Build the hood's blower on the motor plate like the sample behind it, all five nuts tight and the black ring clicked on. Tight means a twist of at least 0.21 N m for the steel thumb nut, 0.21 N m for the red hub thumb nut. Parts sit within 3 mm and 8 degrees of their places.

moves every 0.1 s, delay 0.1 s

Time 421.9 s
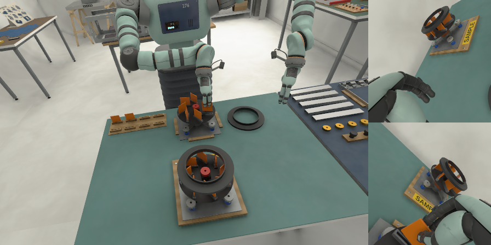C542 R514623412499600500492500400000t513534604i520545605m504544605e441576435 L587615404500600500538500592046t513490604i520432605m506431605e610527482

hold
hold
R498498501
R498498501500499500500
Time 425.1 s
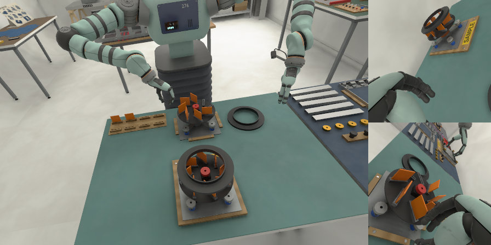C542 R467620421498600495597501476021t513522605i520556605m505556605e382554447 L587615404500600500538500593046t513490604i520432605m506431605e610527482

R449504509502459502500e482501520
R445504512503455501500
R442504513503453500500
R441505513503452500500
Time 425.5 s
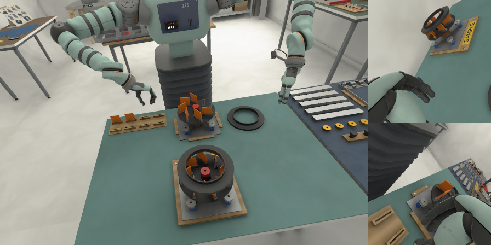C542 R445622424498600496593503537021t513522605i520556605m505556605e373551456 L587615404500600500538500592046t513490604i520432605m506431605e610527482

R441505513502451501500
R442505513502451502500
R442507513502452502500
R444511512502454501500e499499501
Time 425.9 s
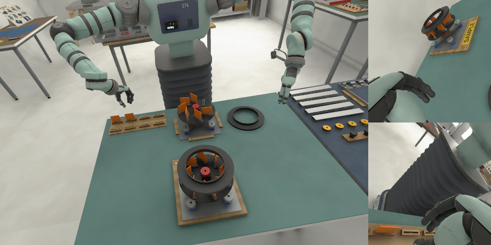C542 R419625429500600498544502590021t513522605i520556605m505556605e370551459 L587615404500600500538500593046t513490604i520432605m506431605e610527482

R451519511502460501500
R461524508501469502500
R477525505500481502500
R490521503500492501500
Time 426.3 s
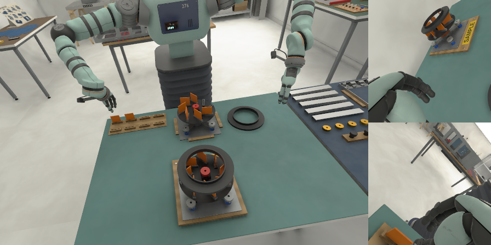C542 R400634432501600500493500600021t513522605i520556605m505556605e369553460 L587615404500600500538500593046t513490604i520432605m506431605e610527482

R498511502
hold
hold
hold
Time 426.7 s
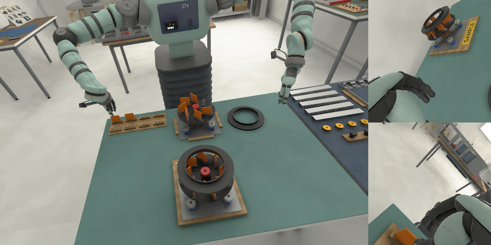C542 R399638432500600500489500599021t513522605i520556605m505556605e370557460 L587615404500600500538500593046t513490604i520432605m506431605e610527482

hold
R499505501500499500500t500504500i500497500m500496500
R499512501t500505500i500496500m500494500
R500515500500499500500t500505500i500496500
R500515500t500505500i500496500m500494500
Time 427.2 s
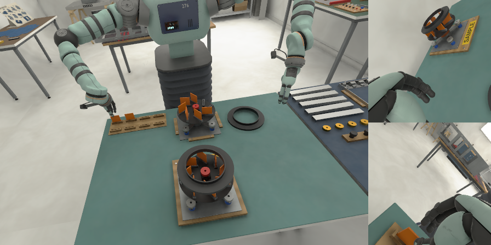C542 R399641433500600500488500599016t513525605i520554605m505553606e370559460 L587615404500600500538500593046t513490604i520432605m506431605e610527482

R500512501t500505500i500496500m500494500
R500507502t500505500i500496500m500494500
R500503502t500505500i500495500m500494500
Rt500505500i500495500
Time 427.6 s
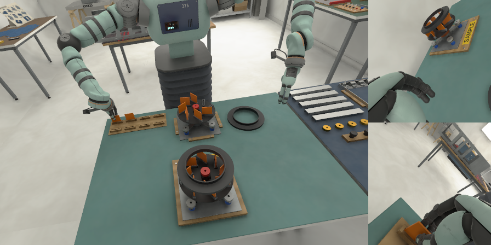C542 R399647432500600500488500599005t513530605i520550605m505546606e372563459 L587615404500600500538500593046t513490604i520432605m506431605e610527482

Rt500500499i500495500m500499499
Rt500500499i500495500
Rt500506498i499499499m499496498
Rt501512497i499498499m499493498
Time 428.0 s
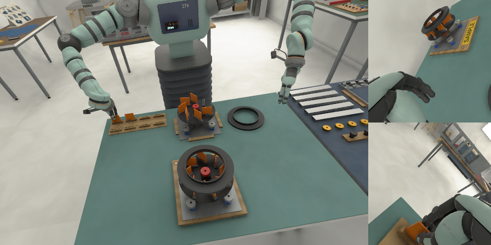C542 R399647433500600500488500599001t513531605i520545606m506545606e372563459 L587615404500600500538500593046t513490604i520432605m506431605e610527482

R501492501t501517495i498496498m499492497
R501481501i499495498m499492496
R505468500500503500500i499494497m499491495
R514455499500508500500
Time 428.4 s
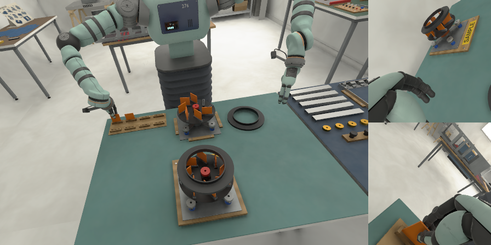C542 R399644432500600500488500599000t513534605i520545605m505544606e371561459 L587615404500600500538500593046t513490604i520432605m506431605e610527482

R527454498500517500500
R542462497500526500500
R553473495501532500500
R558482494501536499500
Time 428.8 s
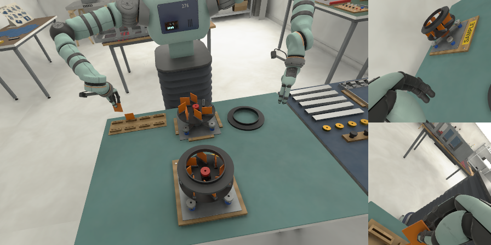C542 R410626432500600499512501599000t513534605i520545605m504544606e370551459 L587615404500600500538500593046t513490604i520432605m506431605e610527482

R560487494500538499500
R560488495500538499500e508500490
R561489495500538499500
R561489495500538499500
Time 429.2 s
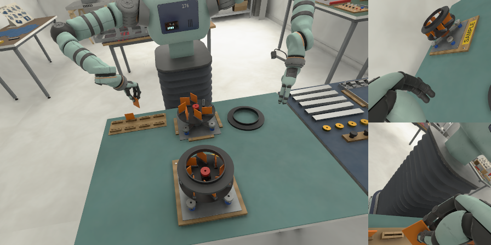C542 R436620429499600500562501579000t513534605i520545605m504544606e374551454 L587615404500600500538500593046t513490604i520432605m506431605e610527482

R561488494499538499500
R561488494499538498500
R561489494499538498500
R561489495499538499500
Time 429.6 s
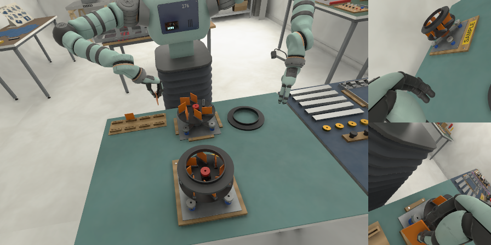C542 R462616427498600500594502533000t513534605i520545605m504544606e380551448 L587615404500600500538500593046t513490604i520432605m506431605e610527482

R561489495499538499500
R562488495499538498500
R562490496499537498500
R562493495499538498500
